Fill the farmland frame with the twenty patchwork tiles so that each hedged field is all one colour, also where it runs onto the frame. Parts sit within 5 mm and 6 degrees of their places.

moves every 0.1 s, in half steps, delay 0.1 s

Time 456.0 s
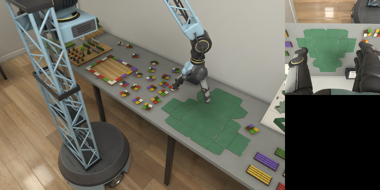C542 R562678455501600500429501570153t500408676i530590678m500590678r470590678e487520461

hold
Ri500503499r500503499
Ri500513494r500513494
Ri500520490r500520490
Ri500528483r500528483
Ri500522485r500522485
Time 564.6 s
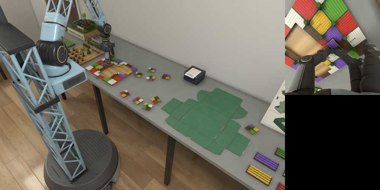C542 R424736625500600500495500600009t500482676i530599675m500514678r470602674e396561589

hold
hold
hold
hold
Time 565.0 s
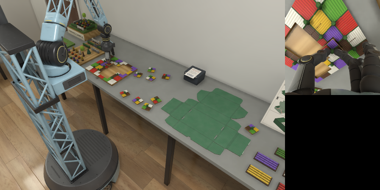C542 R425736625500600500496500600009t500482676i530599675m500514678r470602674e397561589

R498504498
R498508498
R498514498
R500516500
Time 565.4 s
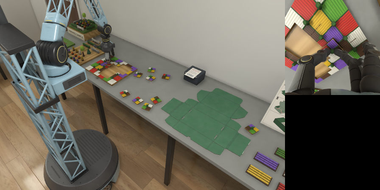C542 R424738625500600500496500600009t500482676i530599675m500514678r470602674e398562590

R500516500
R500512500
R496508503
R494504503
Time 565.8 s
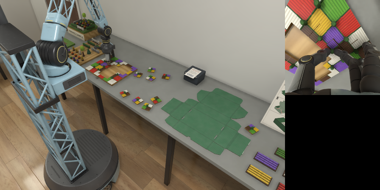C542 R424741625499600500496500600009t500482676i530599675m500514678r470602674e399564591

R496502503
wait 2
Rt500504499i500499500m500494498r500503498
R500498500t500499500i500501500m500499500r500501500
Ri500501500m500501500
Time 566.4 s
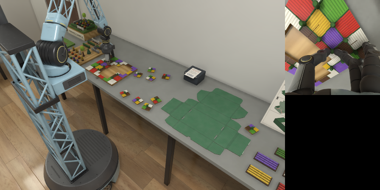C542 R424741626500600500496500600009t500482676i530599675m500514678r470602674e399564592

Rt500499500
R500498500t500499500i500499500m500501500
R500494500i500501499m500501500
R500486500t500495499i500506496m500506499r500505497
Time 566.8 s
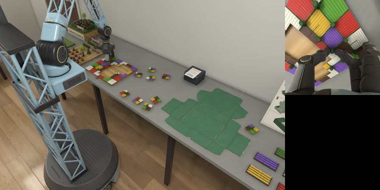C542 R424741626500600500496500600013t500480676i530600675m500516679r470602674e399564592

R500480500t500492499i500515491m500509499r500513491
R500478500t500490500i500516490m500511500r500515489
R504472497t500494500i500514490r500510493
R516450487500504500500i500509493m500504500r500511491
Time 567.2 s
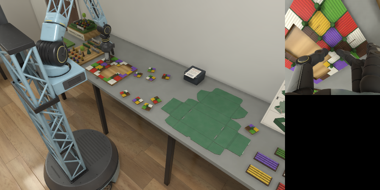C542 R424737626500600500496500600027t500473676i530612667m500524678r470612667e397562590

R532424474500508500500r500508493e481448451
R549414457500514500500i500505496e487442439
R560422449498516498500i500505496r500503497e499450439
R559448455498516498500i500504496e508468456
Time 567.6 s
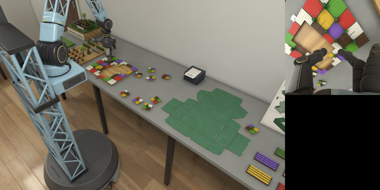C542 R429724621500600501501499600034t500471676i530621661m500527678r470623659e395552580

R544474464498512500500r500501499e510484476
R523494480
R509500494
R502500500500502498500
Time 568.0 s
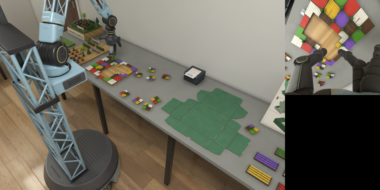C542 R439717613500600500509500600034t500470676i530624657m500527678r470624657e397547574

hold
hold
hold
B500500501
B500500505
